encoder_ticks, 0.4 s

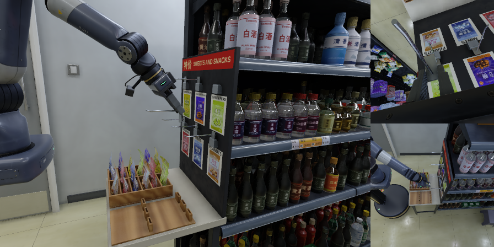R joints 24 28 92 34 27 -50, 587 -170 1106, 63 0 -77, 0 100 0, 21. Torso joints 583. Camera 370 -758 1203, 37 90 -22, 93 -37 3
2318,2366,3095,2430,2358,1483,21,583

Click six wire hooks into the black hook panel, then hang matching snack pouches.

2290,2363,2922,2294,2497,1662,12,583
